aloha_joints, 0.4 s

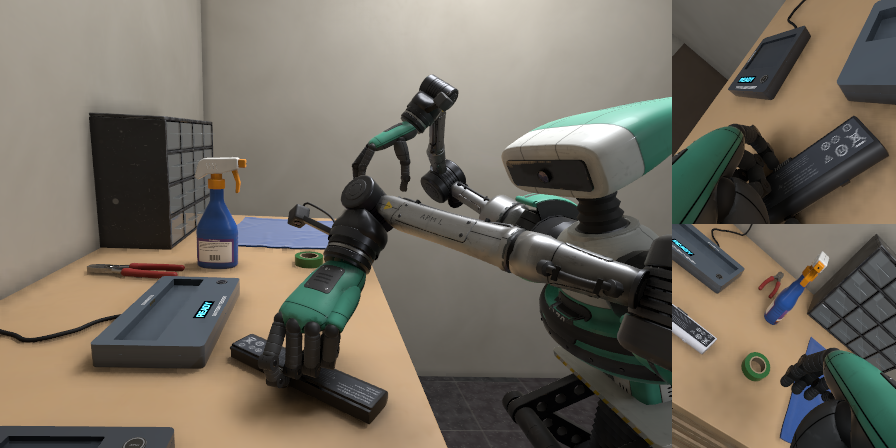R joints 138 59 -64 114 -88 108 -127, 468 -212 179, 0 0 -100, 100 0 0, 74, tips 15 2 125, 21 91 125, 4 92 125, -12 92 122, -27 94 108. L joints 135 41 -101 98 70 -104 104, 620 219 3, 3 5 -100, -59 -81 -5, 32, tips 15 -14 109, 16 -79 109, 6 -44 74, -10 -40 66, -22 -39 60. Torso joints 86. Camera 611 629 278, -5 -97 -22, -100 5 5
[2.357, 0.710, -1.767, 1.710, 1.219, -1.824, 1.812, 0.33, 0.015, -0.014, 0.109, 0.016, -0.079, 0.109, 0.006, -0.044, 0.074, -0.010, -0.040, 0.066, -0.022, -0.039, 0.060, 2.408, 1.038, -1.114, 1.987, -1.533, 1.885, -2.212, 0.77, 0.015, 0.002, 0.125, 0.021, 0.091, 0.125, 0.004, 0.092, 0.125, -0.012, 0.092, 0.122, -0.027, 0.094, 0.108, 0.086]

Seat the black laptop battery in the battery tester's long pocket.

[2.353, 0.710, -1.767, 1.713, 1.217, -1.822, 1.817, 0.24, 0.016, -0.022, 0.106, 0.017, -0.071, 0.108, 0.006, -0.044, 0.074, -0.010, -0.040, 0.065, -0.021, -0.040, 0.059, 2.407, 1.038, -1.115, 1.987, -1.533, 1.884, -2.213, 0.78, 0.015, 0.002, 0.125, 0.021, 0.091, 0.125, 0.004, 0.092, 0.125, -0.013, 0.092, 0.122, -0.027, 0.094, 0.108, 0.086]
